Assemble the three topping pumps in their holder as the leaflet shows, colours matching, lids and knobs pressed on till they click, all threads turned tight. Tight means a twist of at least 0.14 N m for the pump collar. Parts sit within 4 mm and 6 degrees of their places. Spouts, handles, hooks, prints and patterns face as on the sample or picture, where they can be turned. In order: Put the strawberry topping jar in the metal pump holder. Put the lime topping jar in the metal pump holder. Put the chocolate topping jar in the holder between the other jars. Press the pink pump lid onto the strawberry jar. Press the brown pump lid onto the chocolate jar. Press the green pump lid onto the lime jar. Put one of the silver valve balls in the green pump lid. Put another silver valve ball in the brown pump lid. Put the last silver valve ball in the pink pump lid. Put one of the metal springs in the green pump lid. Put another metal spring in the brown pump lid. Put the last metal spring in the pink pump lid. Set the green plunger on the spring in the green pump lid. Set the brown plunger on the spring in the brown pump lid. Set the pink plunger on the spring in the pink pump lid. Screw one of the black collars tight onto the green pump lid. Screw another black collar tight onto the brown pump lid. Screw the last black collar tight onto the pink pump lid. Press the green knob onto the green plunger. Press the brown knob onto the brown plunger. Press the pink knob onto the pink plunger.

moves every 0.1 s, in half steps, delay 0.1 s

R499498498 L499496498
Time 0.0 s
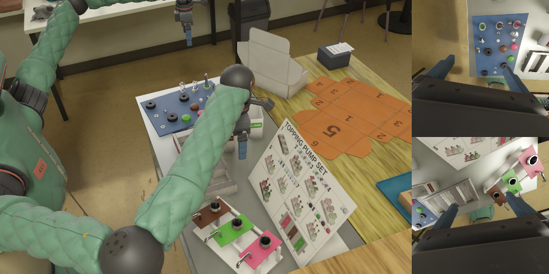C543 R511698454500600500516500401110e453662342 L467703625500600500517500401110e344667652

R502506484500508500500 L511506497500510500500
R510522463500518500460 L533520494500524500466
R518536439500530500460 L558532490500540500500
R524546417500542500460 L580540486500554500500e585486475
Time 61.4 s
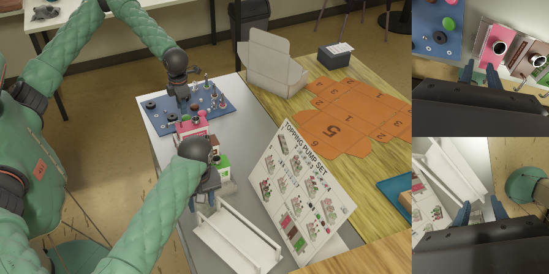C543 R483725419500600500405500467046e426670305 L461732541500600500542500409029e380657637

L448536596502496501500e419552551
L449540594502496501500e418556547
L449546592500496500500e417560542
L450550590499496502500
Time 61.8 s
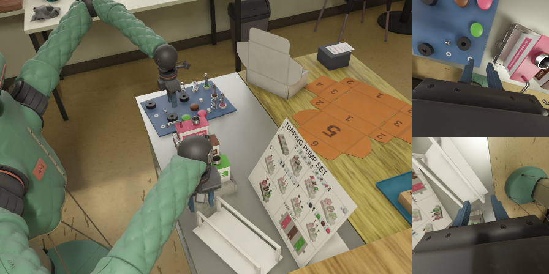C543 R483725419500600500405500467046e427670305 L450741561501600500545500410029e360669649

L453556585502496501500
L458568576502496501500
L466568559e450566518
L478556536500498500500
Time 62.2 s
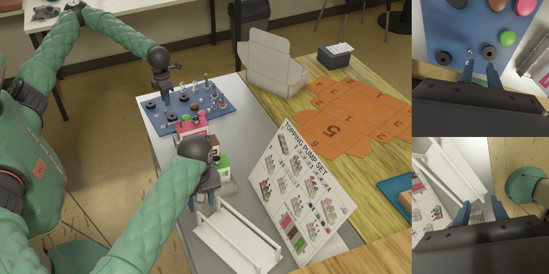C543 R483725419500600500405500467046e427670305 L440754580500600500547500412029e341684657

L490538516
L497514503
hold
hold
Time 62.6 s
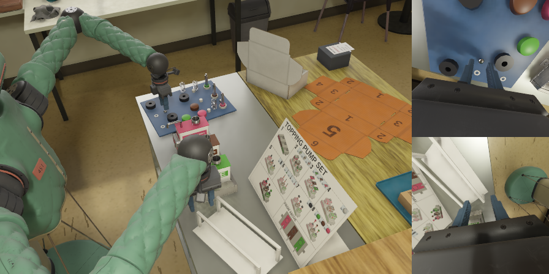C543 R483725419500600500405500467046e427670306 L438763585500600499548500412029e336691658

hold
hold
hold
L499496496
hold
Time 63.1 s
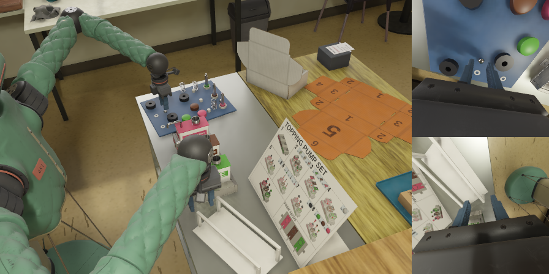C543 R483725419500600500406500467046e427670306 L437763585500600500548500412029e336691658

hold
hold
L497514497
L497530495
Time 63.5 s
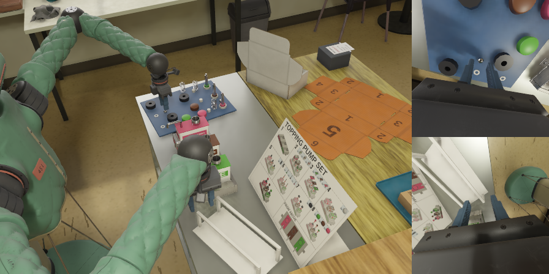C543 R483725419500600500406500467046e427670306 L438763584500600500548500412029e336690658

L497534495
L499526498
L496514499
hold
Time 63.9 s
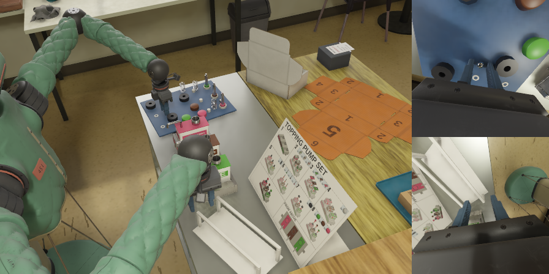C543 R483725419500600500405500467046e427670306 L437770584500600500548500412029e337692658

hold
L501496498500500500483
hold
hold
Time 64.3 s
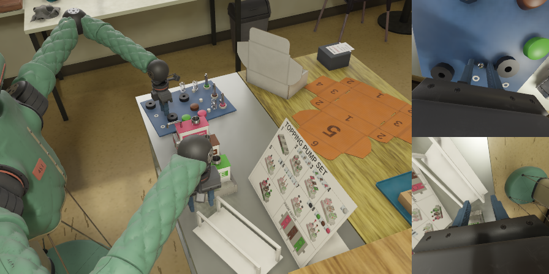C543 R483725419500600500405500467046e427670306 L437770584500600500548500412029e337692658

hold
hold
hold
L502470492
L509442480e526474494
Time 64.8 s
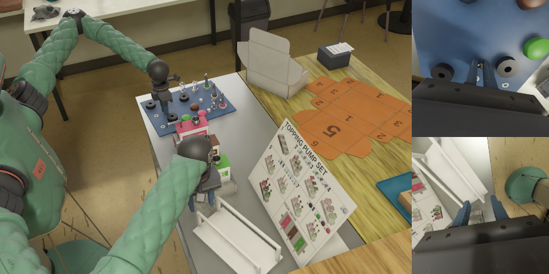C543 R483725419500600500405500467046e427670306 L437770584500600500548500412014e337692658

L521424458e551454486
L534420441
L541422428
L545430421
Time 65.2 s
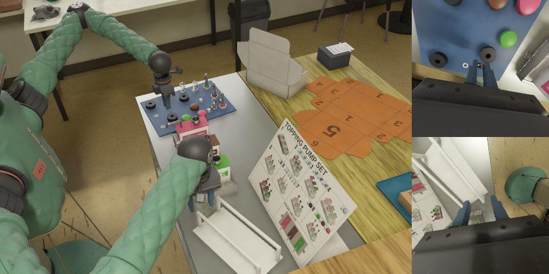C543 R483725419500600500405500467046e427670305 L443754575500600500548500412014e345684656

L549438416e604438459
L549444414e603438452
L550446410e602442448
L551452408e604450442
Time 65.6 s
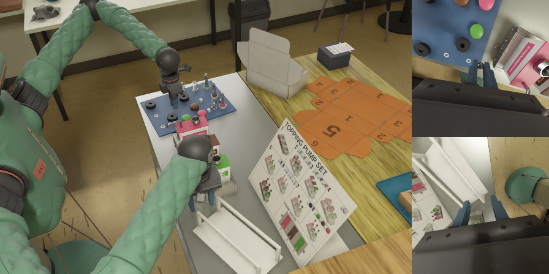C543 R483725419500600500406500467046e427670306 L454742557500600500548500412014e364672648

L553456408e603456436
L552462410e598460433
L555466407e597464428
L555470407e593470427
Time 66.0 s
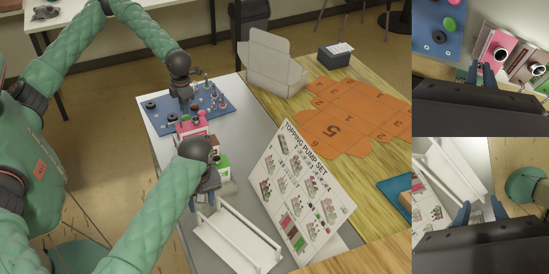C543 R483725419500600500406500467046e427670305 L466733537499600500548500412014e385661636

L556478403e597476420
L556486405e591482418
L552504410
L548520419
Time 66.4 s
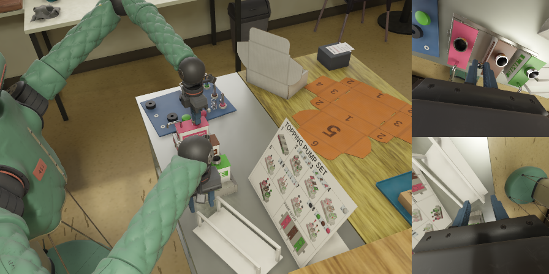C543 R483725418500600500406500467046e427670305 L478730516499600500548500412014e403654620

L534534443
L516538471
L504526493
hold
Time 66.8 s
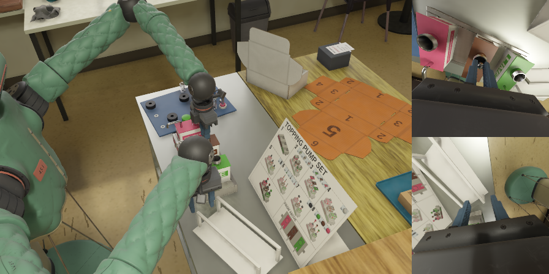C543 R483725418500600500406500467046e427670306 L485737506499600500548500412014e415656609

hold
hold
hold
L498498501
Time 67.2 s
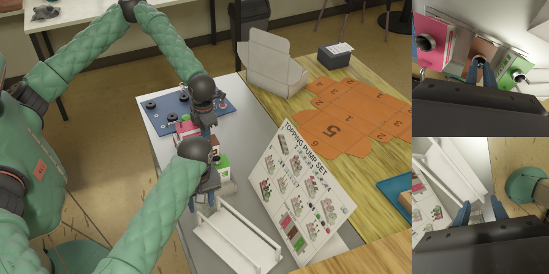C543 R483725418500600500405500467046e426670305 L485737505500600500548500412014e416657609

L497498503
L497498505e506500493
Le506500493
L496498501
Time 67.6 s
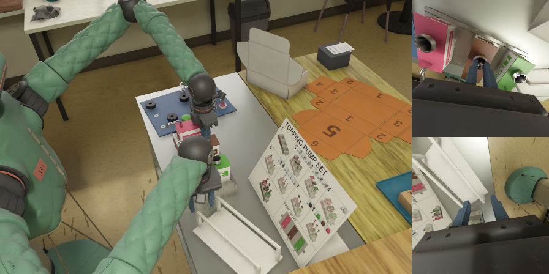C543 R483725418500600500405500467046e426670305 L485738506500600500548500412014e415657609

hold
hold
L497496503500500500509
hold
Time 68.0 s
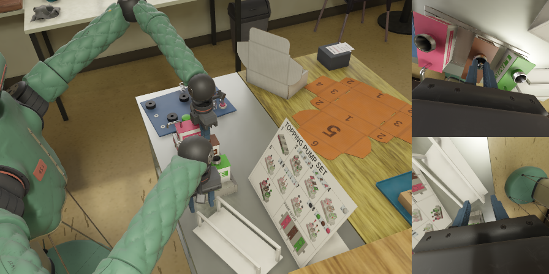C543 R483725418500600500405500467046e426670305 L485738506500600500548500412014e415656609

hold
hold
L500488508501496498500
L503468521500490500500
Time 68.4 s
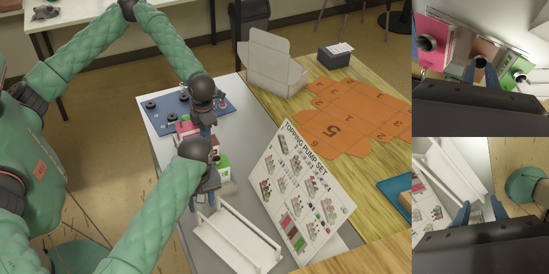C543 R483725418500600500406500467046e427670305 L484738506500600500548500412023e415656609

L506456547500482500506
L509456577500470500500
L513466601500462500500e456498542
L515478609500458500500e456502542
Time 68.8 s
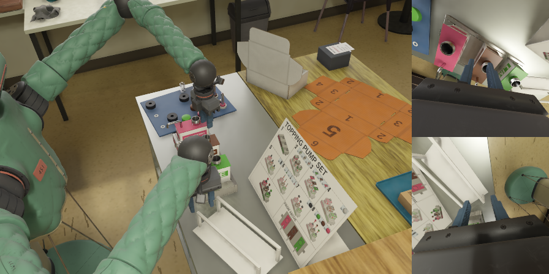C543 R483725418500600500406500467046e427670306 L486730518500600500562500422029e409655614

L516488605500458500500e463510538
L515496607500456500500e463514538
L516500605500456500500e467516533
L515504609502456499500e467518533
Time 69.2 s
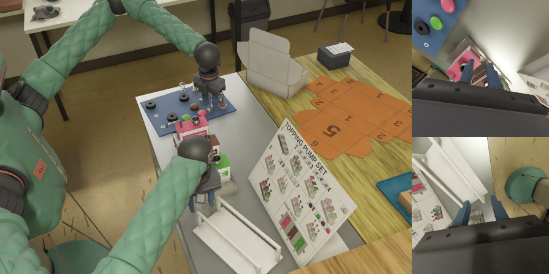C543 R483725418500600500405500467046e426670305 L490728541500600499584500445029e398655624

L515510609502458501500e472522530
L514514605500458500500e477522525
L516520607500456500500e479524524
L516522605501458498500e482522520
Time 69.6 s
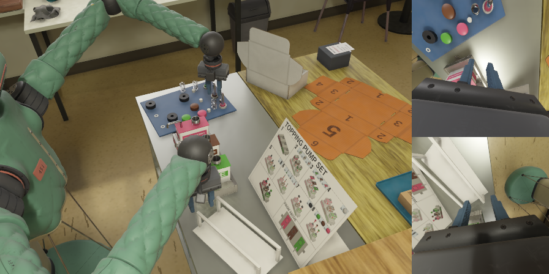C543 R483725419500600500405500467046e426670305 L494731564500600499597500475029e389658632

L515530601502460499500
L514536599502460501500
L513548592500462500500
L512558588501466498500e501532511
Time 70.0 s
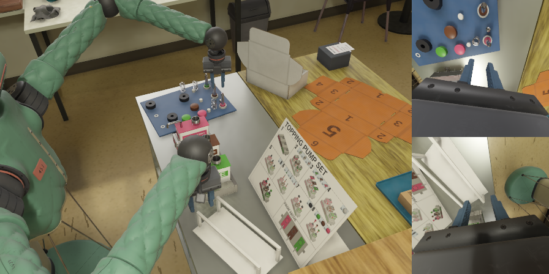C543 R483725419500600500405500467046e426670305 L498738586500600500600501505029e384664637

L510570571501472498500e509528504
L506582549500480500500e518540503
L503578528502488501500e521560506
L499566510e522558504
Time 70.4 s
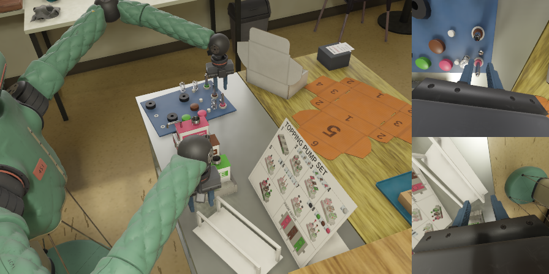C543 R483725419500600500405500467046e426670305 L500755599500600499597500523029e382670640

L498540499e519530497
L499514498e516512494
hold
hold
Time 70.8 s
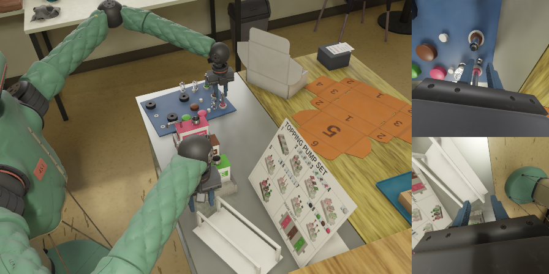C543 R483725419500600500406500467046e426670305 L500763600500600500597500524029e383677642

hold
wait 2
L499496498
L499494496
hold
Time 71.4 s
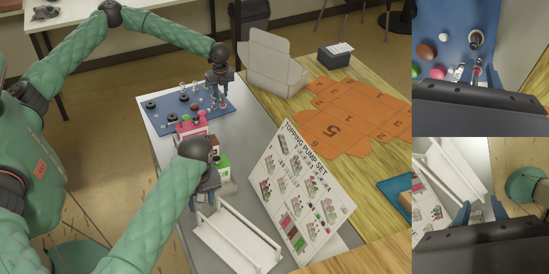C543 R483725419500600500405500467046e426670305 L500763600500600500597500524029e383678641

hold
hold
L496514499
L496530499
L496536499
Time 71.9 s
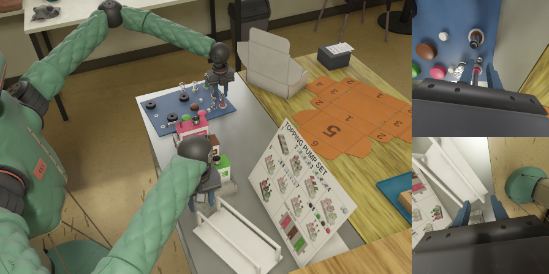C543 R483725419500600500405500467046e426670305 L500763599500600500597500524029e384678641

L498526499
L498514499
hold
hold
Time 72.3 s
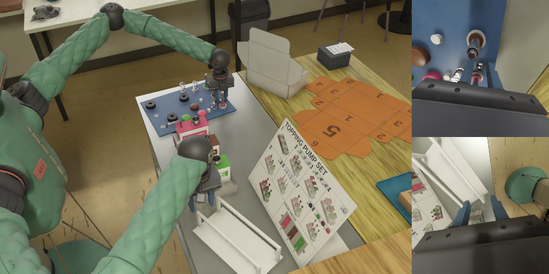C543 R483725419500600500406500467046e426670305 L500770599500600500597500524029e385681642

L499496498498500499483
hold
hold
hold
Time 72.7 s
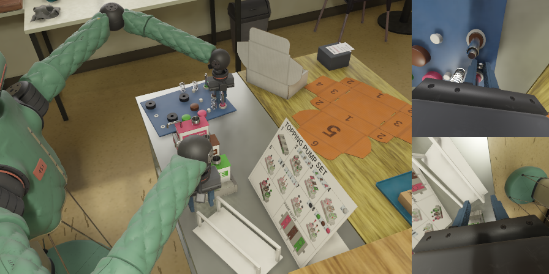C543 R483725419500600500405500467046e426670305 L500770599500600499597500524014e385681642

hold
hold
L496470499e510488492
L496442499
L497412495
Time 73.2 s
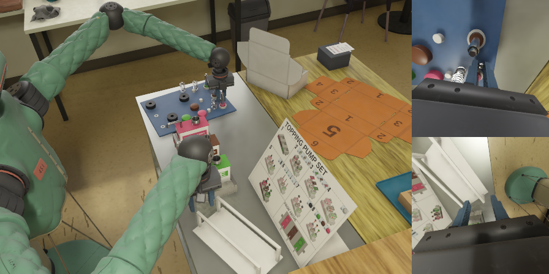C543 R483725419500600500406500467046e426670305 L500766599500600499597500524014e384680642

L494400490e500470492
L490396477502502501500e503462488
L483400461502504501500e503464488
L478412443500506500500e507468487
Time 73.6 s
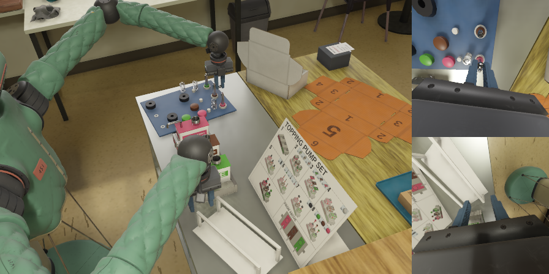C543 R483725419500600500405500467046e426670305 L498746596500600500597500523014e381673641

L471424430500508500500e510470486
L467438419500510500500e515472483
L465448410500510500500e520474480
L463460404500510500500e524476477
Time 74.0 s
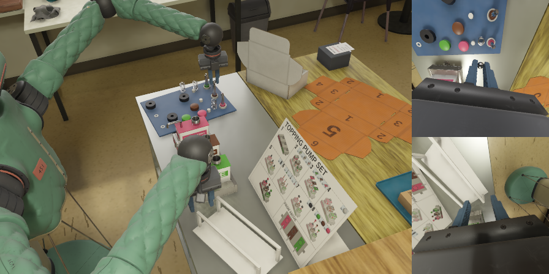C543 R483725419500600500405500467046e426670305 L493731580501600500599499517014e380665640

L462470401499510502500e526478478
L460484401499512502500e531482477
L460492401500512500500e536484474
L460500401498510499500e538488473
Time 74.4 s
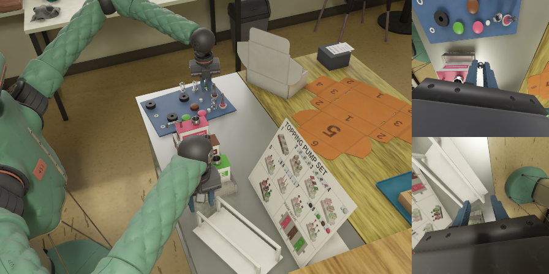C543 R483725419500600500405500467046e427670305 L485727559500600500600500509014e383660636

L460510401498510499500e543490468
L463528406500510500500e547498469
L467540419499510502500e549506469
L477544444e541512478
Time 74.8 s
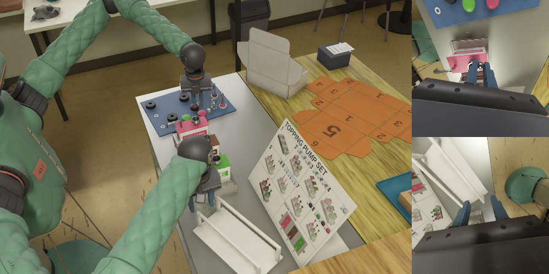C543 R483725419500600500405500467046e427670305 L477731539500600501600499502014e390657631

L488538474498504499500e528516489
L492524492
hold
L498498501
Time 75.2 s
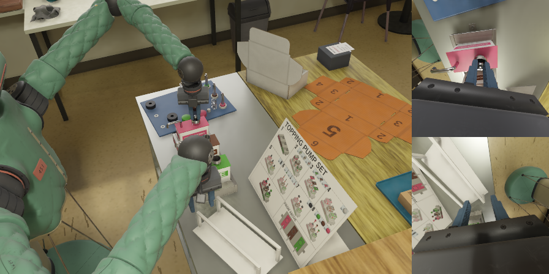C543 R483725419500600500406500467046e427670305 L475738533500600500600500499014e395658628

hold
L498498499500500500509
hold
hold
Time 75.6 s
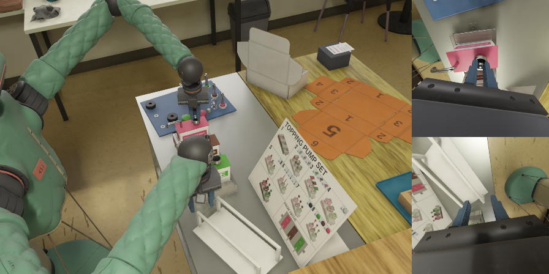C543 R483725418500600500405500467046e426670305 L475738533500600500600500499014e395659628

hold
L497492503
L496474514
L493456527500500500516
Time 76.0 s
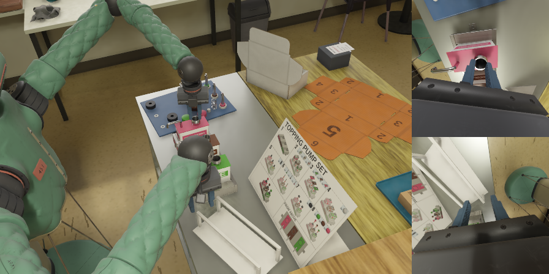C543 R483725418500600500405500467046e426670305 L475737533500600500600500499023e394658628

L485450556
L478458585500502500500e442512541
L475476605e432520546
L474492609500504500500e432528546
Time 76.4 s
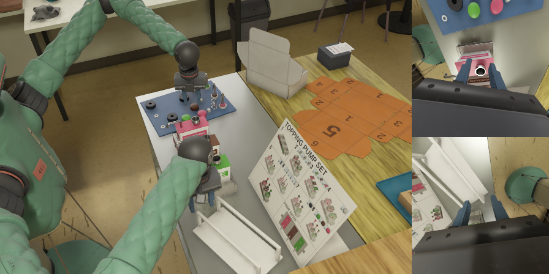C543 R483725418500600500406500467046e427670305 L472728547500600500600500498039e385659635

L476504607e435536545
L477510606500502500500e438540540
L474514607500502500500e437542537
L475516603502504501500e442542532
